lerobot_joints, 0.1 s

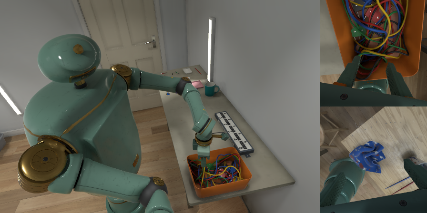R joints 55 -18 58 110 54 157 38, 388 -418 207, 0 0 -100, 0 -100 0, 110. L joints 70 27 -83 100 104 -109 110, 430 92 150, 1 1 -100, 4 -100 -1, 50. Torso joints 422. Base. Camera 453 -424 839, -28 76 -59, 96 24 -14
{"right_j1.pos": 54.6, "right_j2.pos": -17.8, "right_j3.pos": 57.9, "right_j4.pos": 109.9, "right_j5.pos": 54.4, "right_j6.pos": 156.9, "right_j7.pos": 38.5, "right_grip.pos": 100, "left_j1.pos": 70.4, "left_j2.pos": 26.6, "left_j3.pos": -83.1, "left_j4.pos": 99.7, "left_j5.pos": 103.5, "left_j6.pos": -109.4, "left_j7.pos": 109.5, "left_grip.pos": 45, "t1.pos": 421.8, "forward.pos": 0.0, "left.pos": 0.0, "turn_left.pos": 0.0}

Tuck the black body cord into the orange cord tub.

{"right_j1.pos": 54.9, "right_j2.pos": -17.9, "right_j3.pos": 58.0, "right_j4.pos": 110.0, "right_j5.pos": 54.2, "right_j6.pos": 156.8, "right_j7.pos": 38.4, "right_grip.pos": 100, "left_j1.pos": 73.1, "left_j2.pos": 26.9, "left_j3.pos": -81.9, "left_j4.pos": 101.4, "left_j5.pos": 108.5, "left_j6.pos": -113.1, "left_j7.pos": 112.2, "left_grip.pos": 45, "t1.pos": 420.7, "forward.pos": 0.0, "left.pos": -0.1, "turn_left.pos": 0.0}
